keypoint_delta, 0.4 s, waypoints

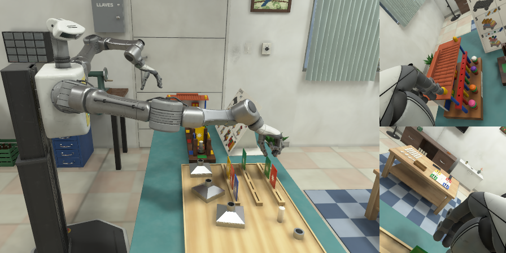R 346 514 1036, 10 99 1, 99 -10 5, 19, tips 16 33 134, 26 68 136, 7 68 135, -11 44 71. L -231 383 1665, 0 100 0, -82 0 -57, 104, tips 9 10 133, 25 -112 135, 6 -113 135, -11 -113 131. Base. Camera 649, 0 36 93, 100 -1 0

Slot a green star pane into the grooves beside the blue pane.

R502528500493500500502499500t500500500i500500500r500500500 L500500501 B500500500
